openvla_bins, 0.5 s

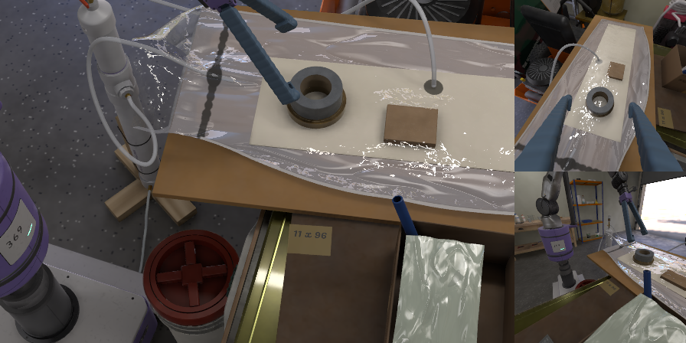R 75 -261 1824, 54 43 72, 0 86 -52, 190. Camera 1658, -7 -51 -85

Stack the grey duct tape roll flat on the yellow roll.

done
